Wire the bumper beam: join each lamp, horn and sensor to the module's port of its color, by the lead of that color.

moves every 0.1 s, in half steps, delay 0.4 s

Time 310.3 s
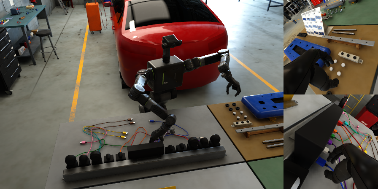C534 R516788521501599486401499485024t515527624i523565625m506567626r490542559l479541554e483707571 L672744613494599488411500546044t515483625i523424626m507424625r490460566l479461559e677701706

R499500502t500503500i500496500m500496500r500499503l500501502
Rt500504500i500495500m500494500r500499502
R500502500t500504500i500495500
Rt500504501i500494500m500494500
R498500499t500503500i500494500m500494500
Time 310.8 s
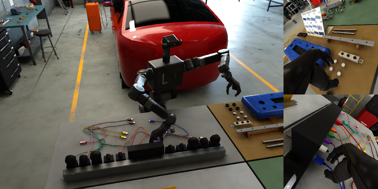C534 R516788522501599486401499485024t515527624i523566625m506566626r490541564l479538558e482707571 L672744613494599488411500546044t515483625i523424626m507424625r490460566l479461559e677701706

R498498499t500504500i500494500m500494500
R498498499t500506500i500494500m500494500
R498498499t500505500i500494500m500494500
R498498496t500505500i500498500m500494500
R497498487t500507499i500499499m500494499
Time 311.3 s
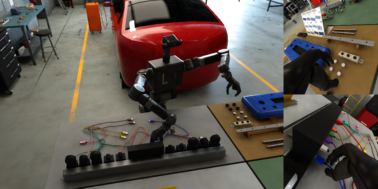C534 R516788521501599486401499485011t515533625i524558626m506558626r490540566l479539560e483707571 L672744613494599488411500546044t515483625i523424626m507424625r490460566l479461559e677701706

R498498480t501508499i500500499
R501496477t502514496i499491497m499494496r500500499l500500499
R505494475t505529488i496485494m498486492r500500497l500500497
R506494474t507542479i494479490m497480487
R509496476t508543477i494478489m497479487r500500497
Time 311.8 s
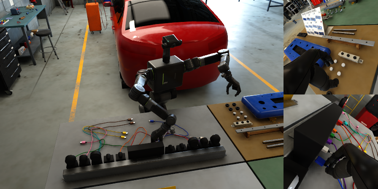C534 R516788520501599487401499485002t514535626i524552626m506551627r490540566l479539560e483708571 L672744614494599488411500546044t515483625i523424626m507424625r490460566l479461559e677701706

R508498484i495477488r500500497l501501498
R509496486i494478489r500500497l501501498
R505498494r500500497l501501498
R504498498r500500497l500500498
R504498498l500500498
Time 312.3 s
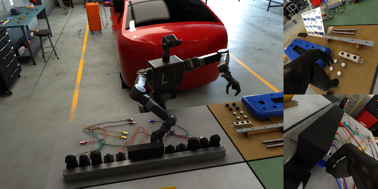C534 R515788518500599488401498485000t513536625i523550626m507550626r490540563l479539557e485708571 L671744614494599488411500546044t515483625i523424626m507424625r490460566l479461559e677701706

Rr500501497l500500498
R507498498l500501498
hold
Rr499501499l500501499
R508498494l500501499
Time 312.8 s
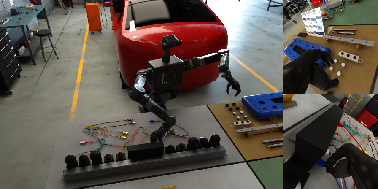C534 R515788519500599487401498485000t513537625i524550626m507550626r490540559l479540554e484708571 L672744614494599488411500546044t515483625i523424626m507424625r490460566l479461559e677701706

R509496489r500501499
R511496483r500502499
R514496477
R515496476t508542477
R516496477
hold
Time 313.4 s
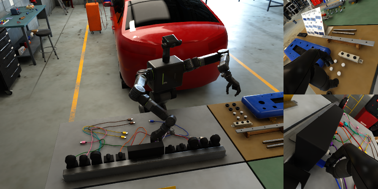C534 R515788519500599487401498485000t513537625i524549625m507550626r490542556l478542551e484708571 L671744614494599488411500546044t515483625i523424626m507424625r490460566l479461559e677701706

R517496480
R517494480
R515492479
R512492479
R512494479
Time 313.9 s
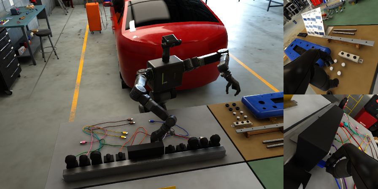C534 R515788518499599488401498486000t512537625i523549625m507550626r490543556l478542551e486709571 L671743614494599488411500546044t515483625i523424626m507424625r490460566l479461559e677701706

R511494478
R511496478
hold
R512498479m497479487
R512500482
R513500485
R512500492
R508498499
R506498502
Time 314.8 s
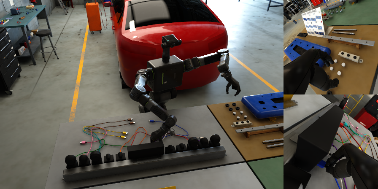C534 R515788518500599488401498486000t512537625i523549625m506550626r490543556l478542551e485709570 L671744614494599488411500546044t515483625i523424626m507424625r490460566l479461559e677701706

hold
hold
Rt508541478i493480490m497480487
Rt506527488i497492496m499492493r500499502l500499501
Rt503500498i501511501m500512499r500498506l501498505
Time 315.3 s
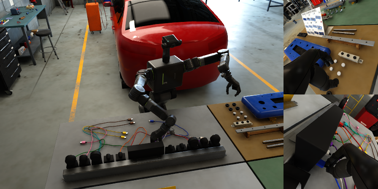C534 R515788518500599487401498485000t512537625i524549625m506550626r490543556l478542551e484708571 L672744614494599488411500546044t515483625i523424626m507424625r490460566l479461559e677701706

R507498498t503482499i500524500m500523499r500497507
Rt503476500i500524499m500525500r500498507l500499504
Ri499523498
Rt500492500i499509499m500507500l500500502
Ri500501500m500501500r500500502
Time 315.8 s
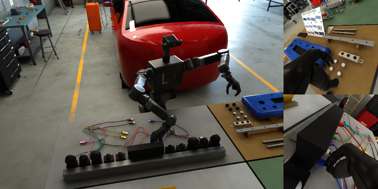C534 R516788519501599487401499485002t513539624i524556626m506556625r490541560l479541554e484708571 L672744614494599488411500546044t515483625i523424626m507424625r490460566l479461559e677701707

Rm500499500l500500502
hold
hold
Rl501499501
hold
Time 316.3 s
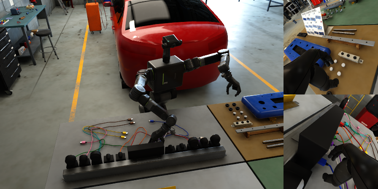C534 R516788518501599486401499485046t515517624i523577625m507577625r490540566l478540558e484708571 L672744614494599488411500546044t515483625i523424626m507424625r490460566l479461559e677701706

hold
R497492503i500499500
R497474510
R497454519
R503432531500496500500
R517422542500490500500i500501500
R551434545500476500500
R584456543500464500500
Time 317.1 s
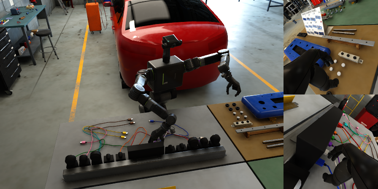C534 R516785519501599486401498485044t515517624i524576625m506576625r490540566l479539559e483707571 L672744613494599488411500546044t515483625i523424626m507424625r490460566l479461559e677701706

R613478536502454501500e558474499
R628490533500448500500
R632498532500446500500
R634498533501444498500
R629498532501444498500
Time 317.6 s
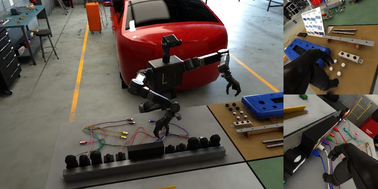C534 R529770530504599486406499465045t515517624i524577625m506576625r490540566l479539559e482698573 L672744614494599488411500546044t515483625i523424626m507424625r490460566l479461559e677701706

R628502533501446498500
R627510532498446499500
R625520531498448499500
R619534529500450497500
R605540524501456498500
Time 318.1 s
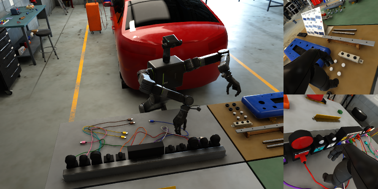C534 R564769538509599490434499425045t515517624i524577625m506576625r490540566l479539559e501695573 L672744613494599488411500546044t515483625i523424626m507424625r490460566l479461559e677701706

R578536518500466497500
R547522513498480499500
R519510505498490499500
hold
hold
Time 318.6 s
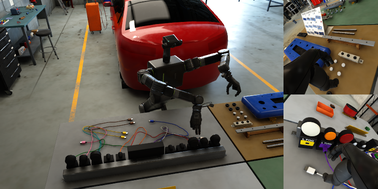C534 R596777545512599496472499404045t515517624i524577625m507576625r490540566l479539559e521701575 L672744614494599488411500546044t515483625i523424626m507424625r490460566l479461559e677701706

hold
hold
hold
hold
R496496502
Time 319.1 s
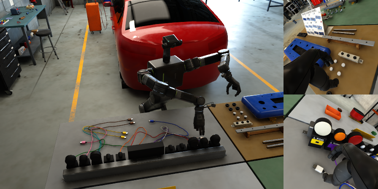C534 R600780546513599496479498402045t515517624i524577625m506576625r490540566l479539559e525704576 L672744613494599488411500546044t515483625i523424626m507424625r490460566l479461559e677701706

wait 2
R497498500
hold
Rm500499500
R502512501500502500500t500505500i500495500m500495500
R507534501500504500500
R511554499m500495500
R511560499500504500500t499504500i500496500m500495500
R507552501i500496500m500495500
R502536501t500503500i500496500m500495500
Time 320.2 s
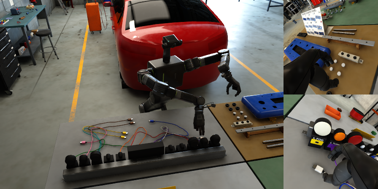C534 R600780546513599496478498402043t515518624i524576625m506575625r490540566l479539559e525705576 L672744614494599488411500546044t515483625i523424626m507424625r490460566l479461559e677701706

R497520500t500504500i500496500m500495500e500520500
R496508502t500504500i500496500m500495500e497520497
Rt500504500i500496500m500495500e494512498
Rt500504500i500496500m500495500
R499498502t500504500i500496500m500495500
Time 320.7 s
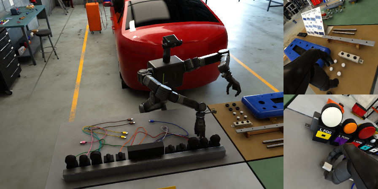C534 R603794546512599495476499403029t515524624i524568625m506567625r490540566l479539559e530714577 L672744613494599488411500546044t515483625i523424626m507424625r490460566l479461559e677701706

R499502502t500504500i500495500m500495500
R497504500t500499500i500495500m500500499
R497508500i500495500m500500499
Rt500502500i500499500m500498500
R497502503t501508498m500497500r500501499
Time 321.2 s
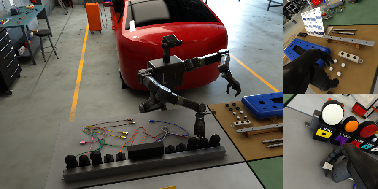C534 R603795546512599495476498403017t515529624i524562625m507560626r490540566l479539559e530716577 L672744613494599488411500546044t515483625i523424626m507424625r490460566l479461559e677701706

R497500503t501513497i499498498m500495499r500500497l500500498
Rt501514496i499495498m499494498
R499502502501500498500t501512497r500500497l501500497
Rr500500497
R497502503r500500497l501501497
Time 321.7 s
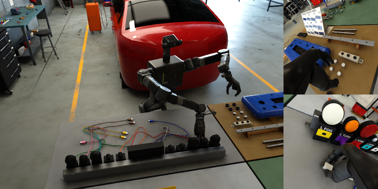C534 R602795546512599495476498403016t515528625i524559626m507559625r490540566l479539559e530717577 L672744614494599488411500546044t515483625i523424626m507424625r490460566l479461559e677701706

R497500503t501515496i499493498m500492497r500500497
R497494503t502524492i498489496m500488495r500500497l500500498
R497482503t502526490i498487495m499487494r500500497l500500498
R496456502498502499500t502527490m499486494r500501497l500500498
R493430502497504497500i497487495
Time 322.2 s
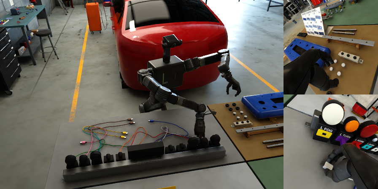C534 R603795545513599495476498403014t515530624i524559625m506558625r490540562l479539556e530717577 L672744614494599488411500546044t515483625i523424626m507424625r490460566l479461559e677701706

R487402503491510495500l500501499
R481384505485518493500
R475374505479524491500r499501499l500501499
R472370505475526490500
R472366505473528488500
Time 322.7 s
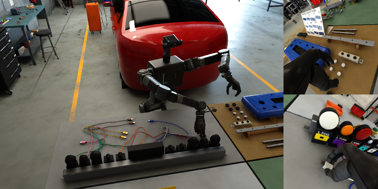C534 R602788546513599494475498403012t515531624i524558625m507558626r491540558l479540552e528712576 L672744613494599488411500546044t515483625i523424626m507424625r490460566l479461559e677701706

R471368507473530488500m498486493r500502499l500501499
R465374508474530491500
R455390507477530494500
R430420507485528493500
R404450506492528491500e441454506
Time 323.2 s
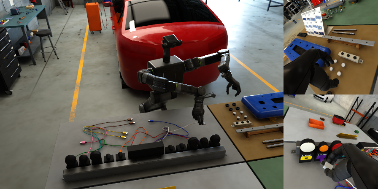C534 R597755546518594472455483412012t515531624i523558625m508558626r490541557l478541551e523693578 L672744614494599488411500546044t515483625i523424626m507424625r490460566l479461559e677701706

R380476504498528490500e423448509
R366492506500528490500e416434524
R361500507503526490500e407446524
R366504506503528490500e402474512
R378518500508528491500e412504497
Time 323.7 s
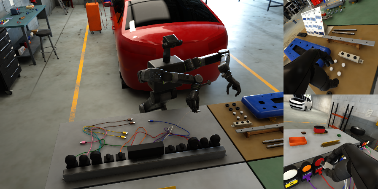C534 R582731547516587452433474431012t515531624i523558625m507558626r490543556l478542551e515679582 L672744614494599488411500546044t515483625i523424626m507424625r490460566l479461559e677701706

R400538490512528495500e434520489
R431570474520530498500e472536477
R459598461527530502500
R474616453533530501500
R481622451533530501500
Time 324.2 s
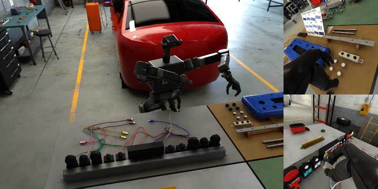C534 R548731548512586450416483449012t515531624i523558625m507558626r490543556l478542551e491670585 L672744614494599488411500546044t515483625i523424626m507424625r490460566l479461559e677701706

R482620449531528497500
R484616450528524497500
R488602451520516498500
R494586451513508500500
R499562455506500499500
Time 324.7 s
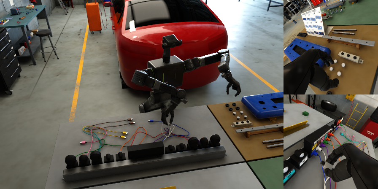C534 R537756539501595470405492471012t515531624i523558625m507558626r490543556l478542551e490684577 L672744614494599488411500546044t515483625i523424626m507424625r490460566l479461559e677701706

R501542462502496501500
R500520474
R501508486
R499500494
hold
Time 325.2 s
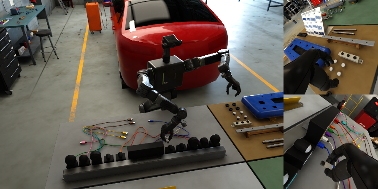C534 R534782527499599487402497482012t515531624i523558625m507558626r490543556l478542551e498703571 L672744613494599488411500546044t515483625i523424626m507424625r490460566l479461559e677701706

hold
R498498493
R497500487
R500500482498502499500
R499500479
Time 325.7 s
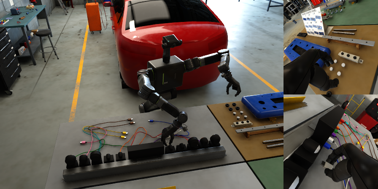C534 R535785523499599487402496481012t515531624i523558625m507558626r490543556l478542551e500705570 L672744614494599488411500546044t515483625i523424626m507424625r490460566l479461559e677701707

R501500480
R501500483i499488496
R502500488
R500498490
hold
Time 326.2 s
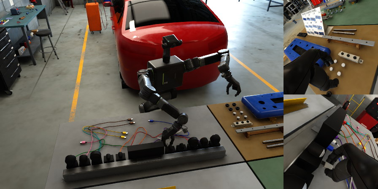C534 R535785518499599487402497482012t515531624i523558625m507558626r490543556l478542551e502707570 L672744613494599488411500546044t515483625i523424626m507424625r490460566l479461559e677701706

hold
hold
R502498494496500499500
R505498491493500499500t505527490i498489496m498485493
R506498492496498499500
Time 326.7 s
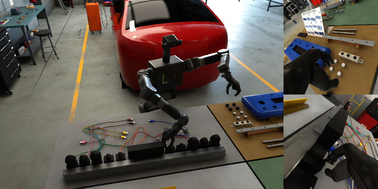C534 R535786517499599487402496482012t514531624i524558625m507558626r490543556l478542551e503708570 L672744614494599488411500546044t515483625i523424626m507424625r490460566l479461559e677701706

R505498494501498498500
R504496495
R501496498501500498500
hold
R501498498
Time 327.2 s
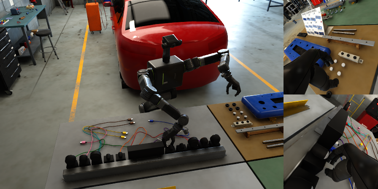C534 R536786516499599485402496482012t515531624i524558626m507558626r490543556l478542551e504709570 L672744614494599488411500546044t515483625i523424626m507424625r490460566l479461559e677701706

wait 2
Rt502514496i498494498m499493497
Rt499500500i500499500m500499500
Rt500499500i500501500m500501500
Rt500499500i501501500m500501500
Rt501498500i500502500m500502500
Rt501497500i500502500m500502500
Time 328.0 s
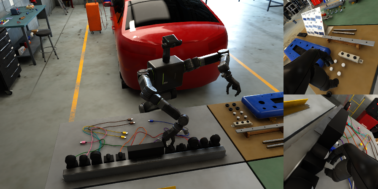C534 R536786516499599487402496482013t515531624i524559626m506558626r490543556l478542551e504709570 L672744614494599488411500546044t515483625i523424626m507424625r490460566l479461559e677701706

Rt500496500i499506499m500507499r500499504l500498503
Rt500499500i499506499m500507499
Ri499504499m500504499r500498507l501498506
Ri500501500l500500504
Rt500501500i500499500m500499500r500500503l501500502
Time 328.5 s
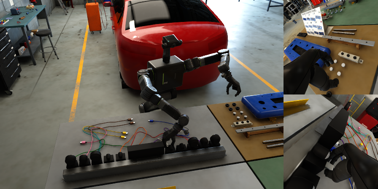C534 R536786516499599486402497482019t515528625i525562626m506562626r490543556l478542551e504708570 L672744613494599488411500546044t515483625i523424626m507424625r490460566l479461559e677701706

Rm500499500r500500502l500500502
Rr500500502
hold
R498498506r500500502l500500501
R497498513r500499501
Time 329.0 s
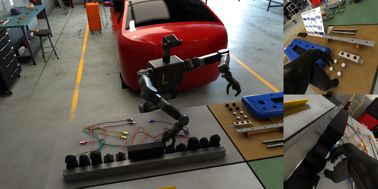C534 R536786516499599486402497482025t515527625i524567625m506567625r490541563l478540557e504708570 L672744614494599488411500546044t515483625i523424626m507424625r490460566l479461559e677701707

R495498525501502498500l501500501
R493498533500504497500
R493498536500504497500
R494500532l500499501
R495500522501502498500
R495498512
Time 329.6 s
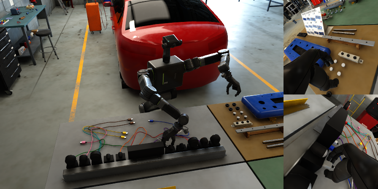C534 R536786518499599487402497482024t515527625i524566625m506567625r490540566l478540559e503708570 L672744613494599488411500546044t515483625i523424626m507424625r490460566l479461559e677701707

hold
hold
hold
R497500500t500506500i500496500m500495500
R496500499
